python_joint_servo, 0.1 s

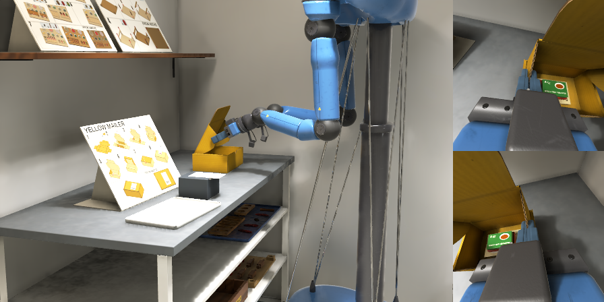R joints -23 -13 113 -30 -43 34, 527 -109 141, 89 1 -46, 0 -100 -1, 2. L joints -23 -13 114 -29 -45 32, 528 106 142, 88 0 -48, -1 -100 0, 6. Torso joints 782. Base. Camera -306 2364 492, 32 -93 -16, -94 -33 0
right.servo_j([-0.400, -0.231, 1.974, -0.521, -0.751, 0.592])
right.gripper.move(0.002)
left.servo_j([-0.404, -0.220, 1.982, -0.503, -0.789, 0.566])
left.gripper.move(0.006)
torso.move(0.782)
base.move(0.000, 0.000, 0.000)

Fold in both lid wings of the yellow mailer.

right.servo_j([-0.398, -0.240, 1.957, -0.530, -0.727, 0.566])
right.gripper.move(0.000)
left.servo_j([-0.395, -0.243, 1.957, -0.524, -0.718, 0.567])
left.gripper.move(0.000)
